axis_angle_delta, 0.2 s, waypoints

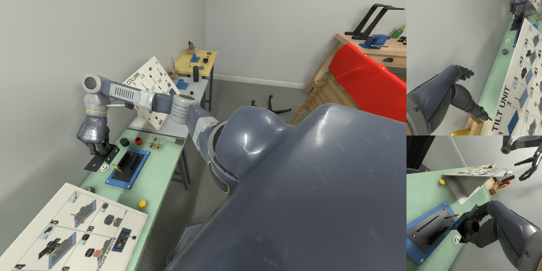R 573 -110 177, 22 19 -96, -59 81 3, 27, tips 15 22 124, 24 65 125, 5 63 125, -10 43 56, -22 42 51. L 387 345 325, 0 0 -100, -94 35 0, 96, tips 15 12 123, 21 -106 124, 4 -106 125, -13 -107 122, -28 -104 102. Base. Head -57 50. Camera 75 -64 624, 34 -54 -77, -84 -54 0

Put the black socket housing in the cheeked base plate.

right position: -0.8 -3.6 -1.8; rotation: 0.35 0.29 -0.89 1.1; gripper: 1.3; thumb: 0.2 2.4 -0.7; index: -0.2 -1.3 -0.5; middle: 0.0 -1.2 -0.5; ring: 0.0 0.0 0.0; little: 0.0 0.0 0.0
left position: 0.0 0.0 0.0
base: 0.0 0.0 0.0
head: 0.1 0.0
